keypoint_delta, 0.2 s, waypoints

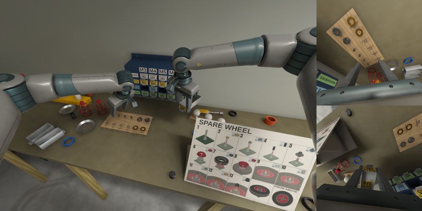R 128 420 482, 17 98 14, -66 0 75, 51. L -227 492 531, -35 90 27, -60 1 -80, 68. Base. Head -5 40. Camera 618, 0 65 76, 100 0 0

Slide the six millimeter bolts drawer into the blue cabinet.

R467494503490499543475499488 L427502503514501450458503478
